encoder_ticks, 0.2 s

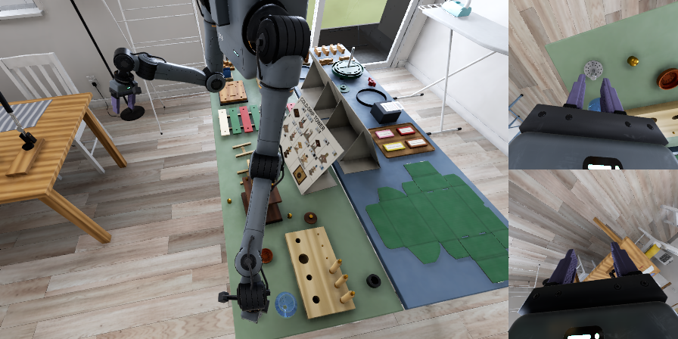R joints 4 2 1 118 6 -97 48, 507 -268 370, 42 -2 -91, 74 58 33, 64. L joints 12 10 54 61 17 -75 68, 311 615 83, 0 0 -100, -66 -75 0, 30. Torso joints 787. Base. Camera 339 742 974, -24 -58 -78, -90 43 -3
2099,2067,2055,3385,2120,941,2595,64,2185,2160,2665,2742,2236,1191,2820,30,787,0,0,2048

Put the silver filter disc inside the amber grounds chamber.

2099,2067,2055,3385,2120,941,2595,64,2189,2163,2671,2723,2232,1205,2820,30,787,0,0,2048
